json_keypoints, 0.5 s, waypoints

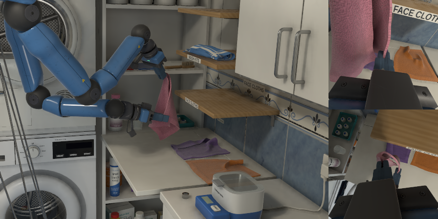R 642 64 348, 53 30 -79, 44 -90 -5, 3. L 647 23 173, 97 0 -24, 0 -100 0, 3. Base. Camera -9 -1657 677, 35 90 -25, 94 -35 3
{"right": {"points": [577.9, 27.9, 442.7, 637.0, 74.6, 348.6, 646.9, 54.0, 347.5]}, "left": {"points": [530.2, 23.3, 202.1, 646.7, 12.0, 173.4, 646.7, 34.7, 173.4]}, "base": [0.0, 0.0, 0.000]}

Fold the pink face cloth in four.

{"right": {"points": [577.0, 27.8, 443.0, 636.1, 75.3, 349.1, 646.9, 52.4, 347.8]}, "left": {"points": [529.7, 24.7, 202.3, 646.1, 13.8, 173.6, 646.3, 33.8, 173.6]}, "base": [0.2, 0.1, 0.000]}
